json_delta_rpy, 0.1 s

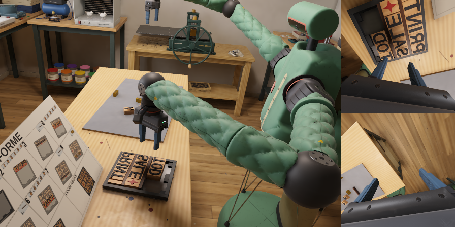R 857 -499 300, 0 0 -100, -22 -98 0, 110. L 625 475 89, 0 0 -100, 88 -48 0, 55. Base. Camera 456 1271 652, 11 -87 -48, -98 -17 8

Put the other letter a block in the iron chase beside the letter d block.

{"left": {"position": {"x": 9.6, "y": -17.5, "z": 0.3}, "rotation": {"roll": 0.1, "pitch": 0.0, "yaw": -7.4}}}
